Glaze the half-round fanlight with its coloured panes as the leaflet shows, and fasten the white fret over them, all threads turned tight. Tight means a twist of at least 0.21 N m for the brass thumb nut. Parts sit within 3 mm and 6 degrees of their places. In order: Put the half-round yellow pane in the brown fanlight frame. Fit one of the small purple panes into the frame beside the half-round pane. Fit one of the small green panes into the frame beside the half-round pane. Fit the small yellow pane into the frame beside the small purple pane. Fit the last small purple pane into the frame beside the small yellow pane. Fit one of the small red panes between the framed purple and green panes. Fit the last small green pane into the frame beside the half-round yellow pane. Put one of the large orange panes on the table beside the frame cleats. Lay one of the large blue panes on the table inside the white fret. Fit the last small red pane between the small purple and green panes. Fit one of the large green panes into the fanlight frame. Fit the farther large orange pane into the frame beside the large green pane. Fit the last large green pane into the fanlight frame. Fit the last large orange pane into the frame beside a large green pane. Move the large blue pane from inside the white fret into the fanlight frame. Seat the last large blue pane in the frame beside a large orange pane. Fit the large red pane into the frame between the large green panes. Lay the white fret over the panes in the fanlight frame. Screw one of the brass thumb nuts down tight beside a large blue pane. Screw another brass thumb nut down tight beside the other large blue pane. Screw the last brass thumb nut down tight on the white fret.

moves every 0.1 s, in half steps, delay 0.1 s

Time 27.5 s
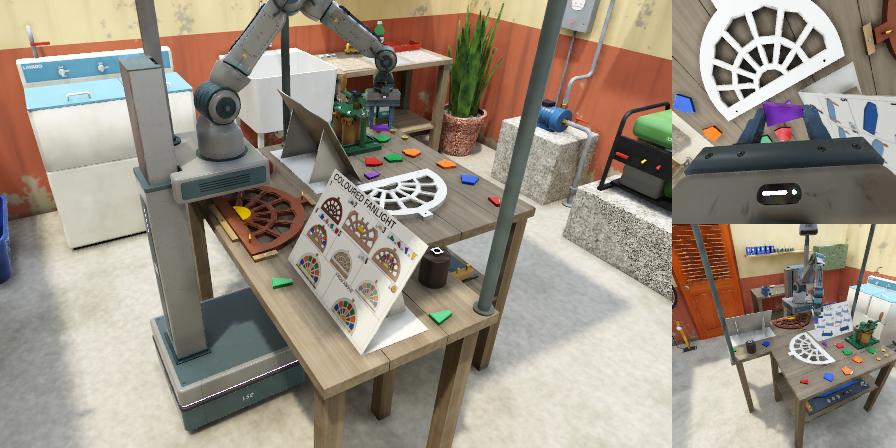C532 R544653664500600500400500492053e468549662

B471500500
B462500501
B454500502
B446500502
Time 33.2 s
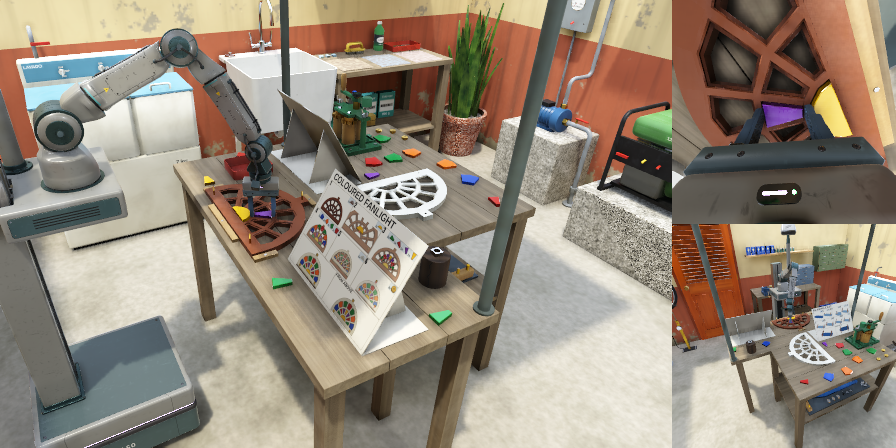C532 R447708605500600500400500494058e397577610

hold
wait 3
R500496500
R501478498
R502458493500494500500
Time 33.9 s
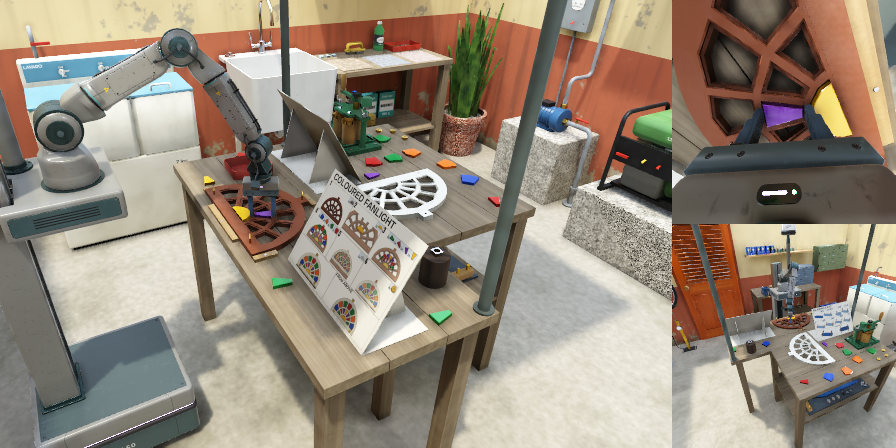C532 R447706604499600500400499494058e396576610

R506444477500478500500
R509446462500460500518
R516456445500448500500
R518470436500440500500
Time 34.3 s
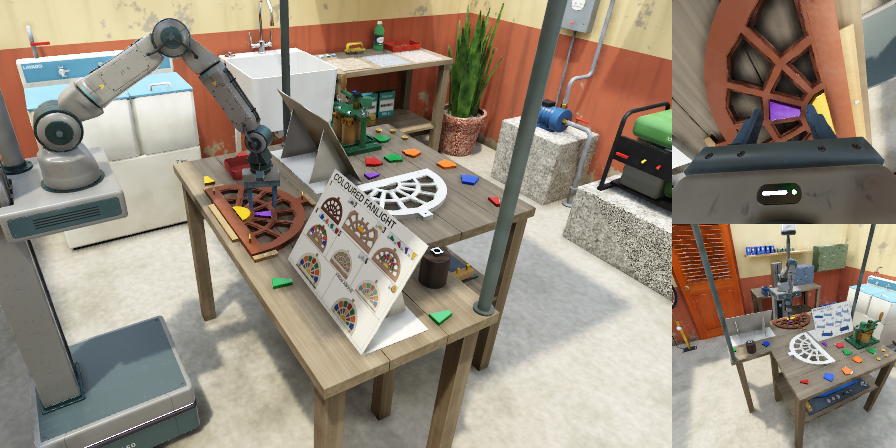C532 R449696598500600500404500470076e394568603

R520480435498434501500
R520488435498432501500
R519494438500432500500
R517498438500432500500
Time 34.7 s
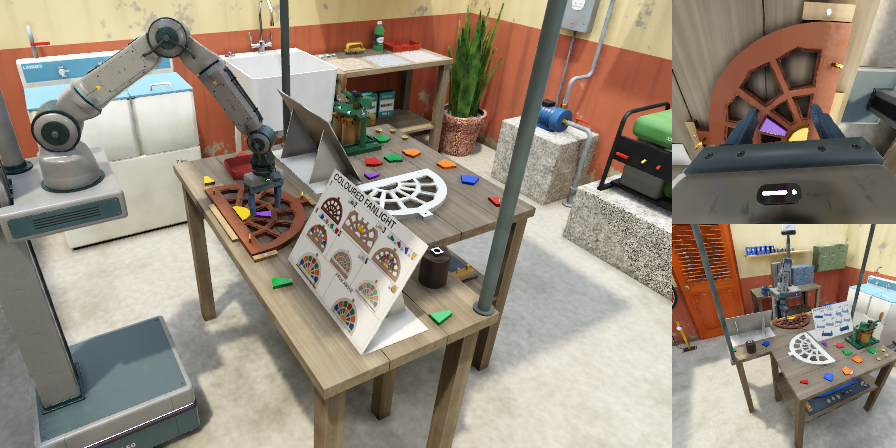C532 R453693585499600500429499430076e397566590

R517500440500432500500
R516500445500432500500
R516500445500430500500
R515500445499430498500
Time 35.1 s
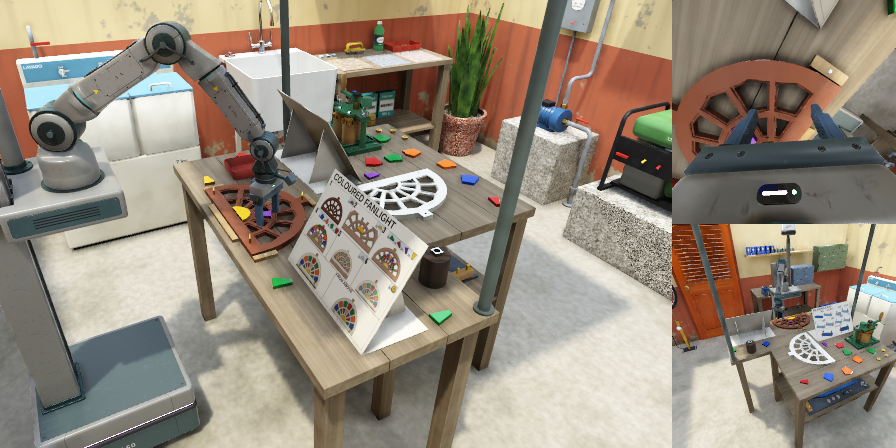C532 R457693573499600500470500405076e400567578

R516500445499430498500
R515500445500430500500
R515500445498430501500
R515500447498430501500
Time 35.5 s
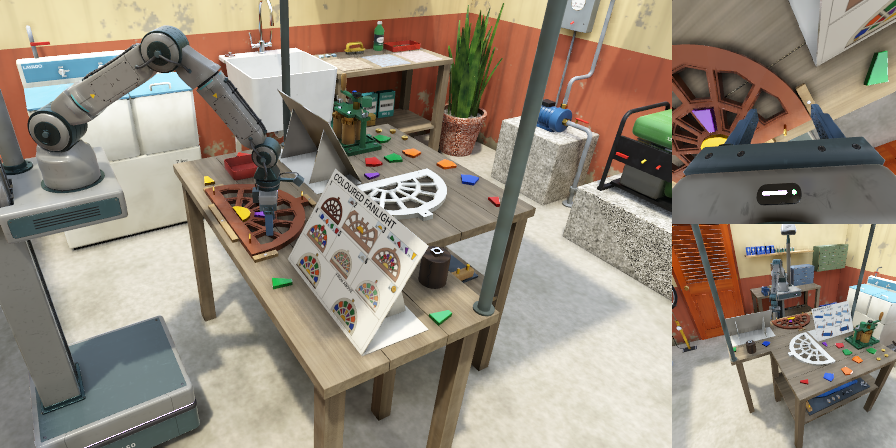C532 R460693562500600500519500402076e401568566

R515500447500430500500
R516500445500430500500
R516500443500430500500
R516500445500430500500
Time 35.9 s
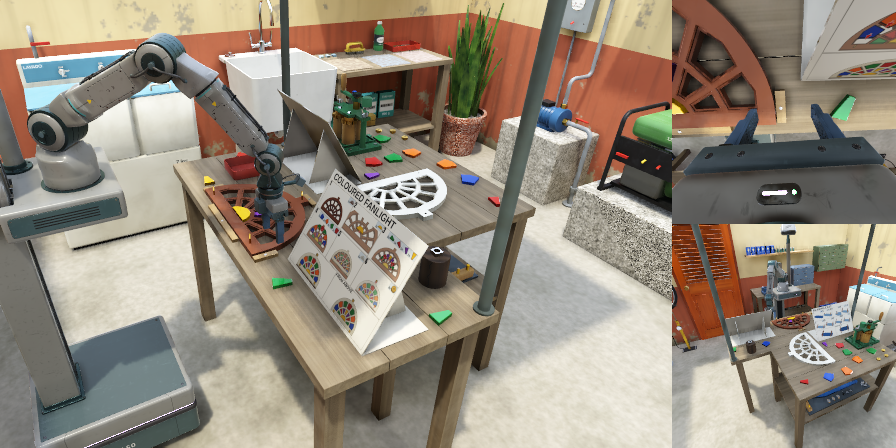C532 R463693553500600500559500419076e401570557

R516500443500430500500
R515500441498432501500
R517502438498432501500
R519504438500434500500
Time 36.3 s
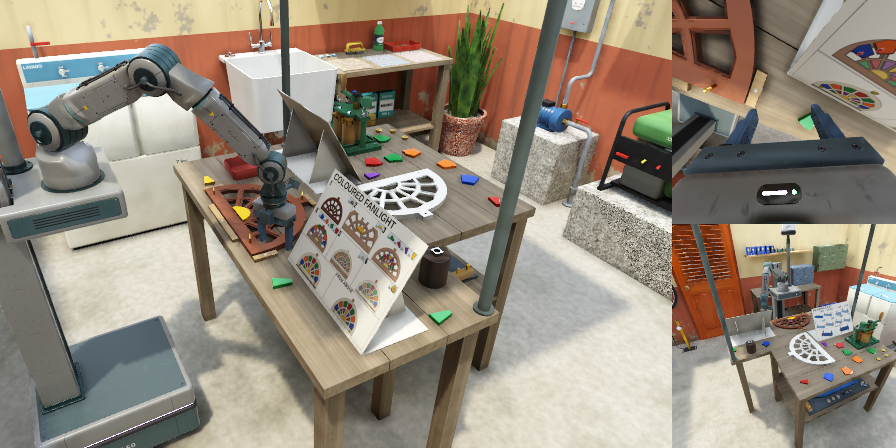C532 R467693540500600500593500462076e401576543

R518510436500436500500
R518514436500440500500
R516522443500448500500
R513528452500458500500
